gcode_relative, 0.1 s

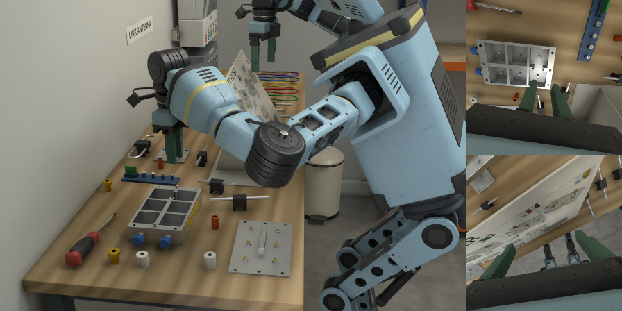R 379 52 1134, 0 0 -100, 0 -100 0, 110. L 413 495 1013, 0 -1 -100, 15 -99 2, 26. Base. Camera -149 1353 1468, 40 -82 -41, -90 -43 -1

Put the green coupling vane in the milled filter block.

T2 G91 G1 X19.5 Y-7.3 Z-2.5 A-0.1 B0.0 C0.7 S26.3
